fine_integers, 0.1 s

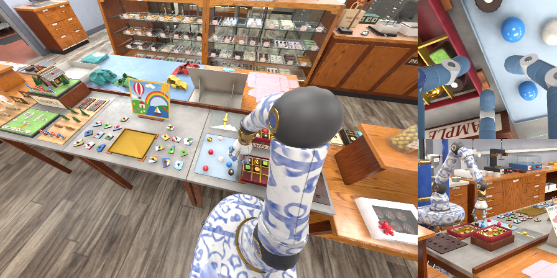R 412 100 63, 0 0 -100, 76 65 -1, 41, tips 0 -29 146, 25 15 147, -25 14 146. Base. Camera 12 169 714, 59 14 -80, 23 -97 0
41192,9986,6316,-13175,-28501,85,4145,0,-2893,14615,2496,1463,14662,-2456,1409,14624,0,0,0

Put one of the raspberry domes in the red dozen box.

42185,14870,6293,-13164,-28501,-13,4105,0,-2819,14609,2489,1447,14668,-2473,1408,14619,18,-4,5
